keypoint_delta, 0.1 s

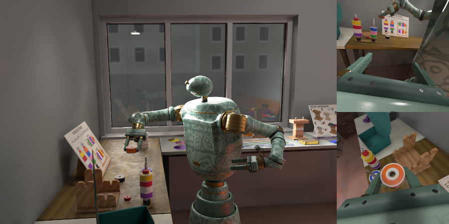R -200 382 1316, -17 60 -78, -98 0 22, 59. L 335 476 1309, -95 15 27, 28 4 96, 110. Base. Camera 1419, 0 14 99, 100 2 0

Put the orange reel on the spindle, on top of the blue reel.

R503490487505499502512499494 L500500500
